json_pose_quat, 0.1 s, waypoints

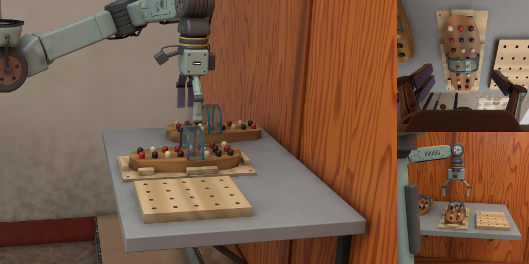R 670 -179 130, 0 -1 -100, 6 -100 1, 116. Camera 483 -1427 465, 15 95 -29, 99 -15 3
{"arm": {"position": [0.670, -0.179, 0.130], "rotation": [0.003, 1.000, 0.030, -0.001], "gripper": 0.116}}

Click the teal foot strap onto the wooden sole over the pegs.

{"arm": {"position": [0.662, -0.178, 0.153], "rotation": [0.001, 0.999, 0.034, 0.001]}}
